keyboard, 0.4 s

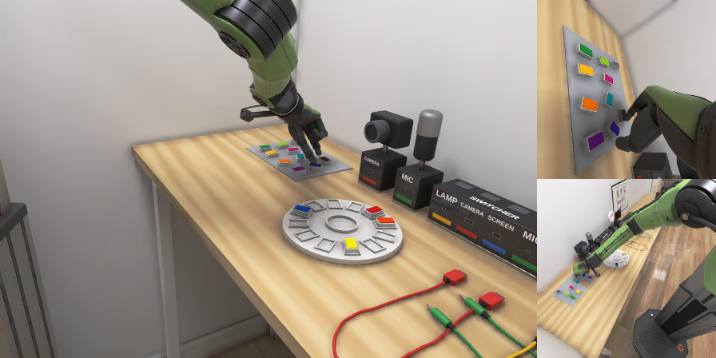R 122 353 944, 45 88 -10, 33 -6 94, 21, tips 15 21 124, 15 72 126, 6 43 74, -10 41 66. Base. Camera 1245, 1 41 91, 100 -3 0

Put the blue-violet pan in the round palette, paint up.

> f6
